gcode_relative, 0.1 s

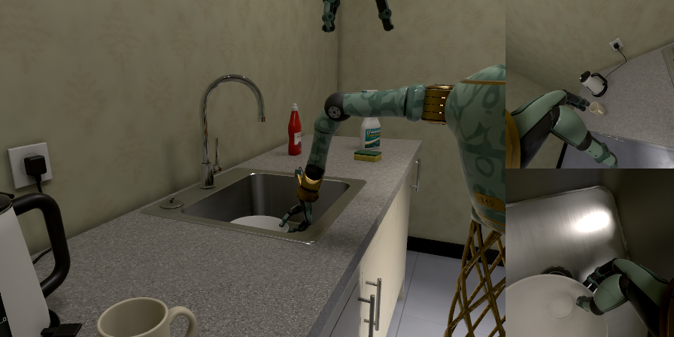R 311 -515 79, 76 -27 -59, -58 14 -80, 17, tips 13 25 104, 18 55 105, 3 56 105. L 378 -34 599, 0 0 -100, -100 0 0, 81, tips 13 10 103, 18 -89 104, 3 -89 105. Camera 701 494 537, -27 -93 -24, -96 29 -3

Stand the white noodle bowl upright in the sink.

T1 G91 G1 X-2.7 Y1.1 Z15.8 A0.0 B0.0 C0.0 S63.5
T1 M100 (thumb) -0.3 -8.6 0.3
T1 M100 (index) 0.0 6.7 1.2
T1 M100 (middle) -1.0 9.9 0.8
